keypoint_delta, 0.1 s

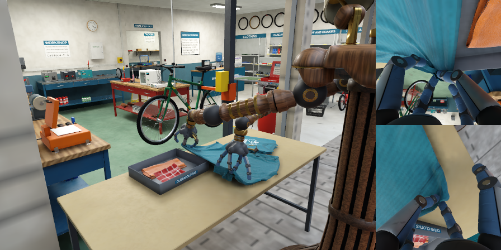R 244 692 1330, -20 96 -18, -72 -26 -64, 0, tips 0 -9 180, 115 0 177, 0 10 181, -115 0 177. L -41 674 1745, -24 87 43, -27 36 -89, 0, tips 0 8 179, 55 0 179, 0 -12 179, -54 0 179. Base. Camera 789, -1 29 96, 100 3 0

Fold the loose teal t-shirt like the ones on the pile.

R497491493488496490489494491t500534475i500500500m500454462r500500500 L492496500495503494495499502t500471478i501500501m500541466r499500501 B500500500
